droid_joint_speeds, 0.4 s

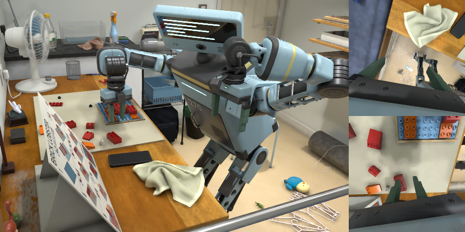R joints 133 20 -88 93 -76 96 -18, 495 -55 87, -1 0 -100, -100 -3 1, 33. L joints 37 121 22 116 131 -100 34, 334 384 227, 0 0 -100, 0 -100 0, 110. Torso joints 378. Base. Camera 973 1022 645, -52 -74 -42, -83 55 5

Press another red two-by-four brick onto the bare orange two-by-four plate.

[-0.10, -0.26, -0.05, -0.39, -0.11, -0.05, -0.25, 0.70, 0.00, 0.00, 0.00, 0.00, 0.00, 0.00, 0.00, 0.00, 0.000, 0.000, 0.000, 0.000]
